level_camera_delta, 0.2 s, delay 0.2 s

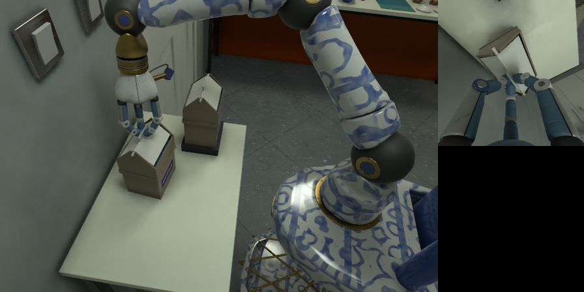R -155 463 467, 0 99 -16, 31 -15 -94, 3, tips 0 -8 146, 10 6 147, -7 4 146. Camera 656, 4 74 68, 100 -6 0

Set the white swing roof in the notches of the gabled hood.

R500501500500500500507t500496500i503501499m497502500
